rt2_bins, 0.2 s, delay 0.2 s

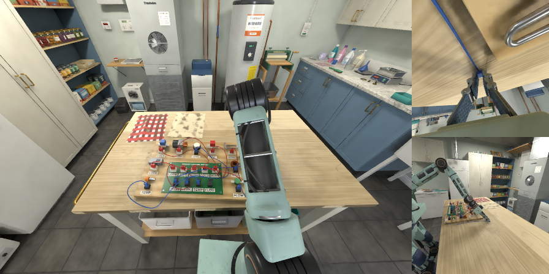R 700 -96 25, 65 -18 -74, 26 97 0, 13. Base. Camera 3 140 673, 73 5 -68, 6 -100 0

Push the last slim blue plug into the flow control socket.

0 125 129 153 130 131 130 255 128 128 128
